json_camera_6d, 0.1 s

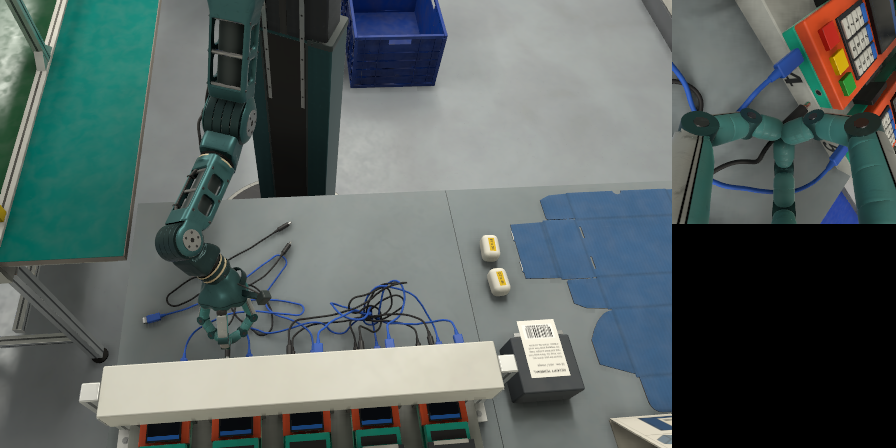R -211 233 1062, 1 94 33, -82 20 -53, 1, tips 0 -10 137, 6 3 134, -9 5 137. Base. Camera 1086, 4 -52 -85
{"arm": {"position": [-0.211, 0.233, 1.062], "rotation": [0.571, 0.267, -0.776, -0.821, 0.201, -0.535], "gripper": 0.001, "thumb": [0.000, -0.010, 0.137], "index": [0.006, 0.003, 0.134], "middle": [-0.009, 0.005, 0.137]}, "base": [0.000, 0.000, 0.000]}

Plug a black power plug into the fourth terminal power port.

{"arm": {"position": [-0.209, 0.237, 1.057], "rotation": [0.582, 0.259, -0.771, -0.813, 0.214, -0.542], "gripper": 0.000, "thumb": [0.000, -0.004, 0.132], "index": [0.002, 0.001, 0.131], "middle": [-0.002, 0.001, 0.130]}, "base": [0.000, 0.000, 0.000]}
